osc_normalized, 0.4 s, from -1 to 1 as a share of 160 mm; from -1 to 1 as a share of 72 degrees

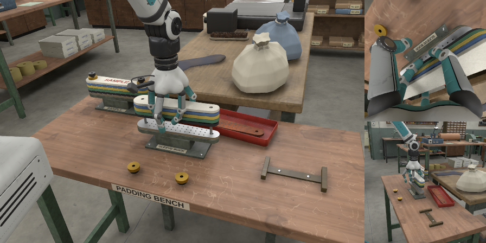R 550 -201 911, -1 1 -100, 97 -25 -1, 105, tips 0 -55 147, 25 -9 151, 37 52 149, -37 51 149, -11 -6 148. Base. Camera -136 -369 1333, 83 17 -53, 16 -99 -6

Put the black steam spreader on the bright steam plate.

[-0.014, -0.008, -0.023, 0.000, 0.000, 0.000, -0.14, 0.000, 0.000, 0.000, 0.000, 0.000, 0.000, 0.000, 0.000, 0.000, 0.000, 0.000, 0.000, 0.000, 0.000, 0.000, 0.000, 0.000, 0.000]
